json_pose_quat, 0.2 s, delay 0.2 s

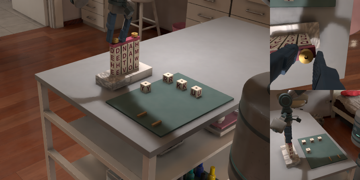R 728 104 182, 6 18 -98, 24 95 18, 33. Base. Camera -387 827 679, 70 -53 -47, -59 -81 2
{"arm": {"position": [0.728, 0.104, 0.182], "rotation": [0.018, 0.121, 0.988, 0.091], "gripper": 0.033}, "base": [0.000, 0.000, 0.000]}

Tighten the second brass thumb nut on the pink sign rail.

{"arm": {"position": [0.714, 0.101, 0.182], "rotation": [-0.032, -0.353, 0.931, 0.088]}}
